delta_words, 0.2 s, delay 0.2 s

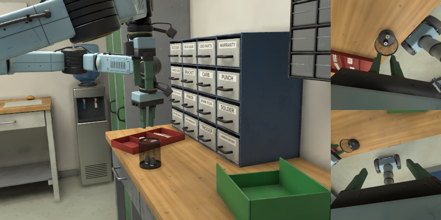R -65 88 864, 0 100 0, 33 0 -94, 110. L -75 262 1112, -8 99 8, -73 0 -68, 25. Camera 420, -1 19 98, 100 4 0

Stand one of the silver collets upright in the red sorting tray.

R right 0 L right 4 down 26 near 4 cw 2
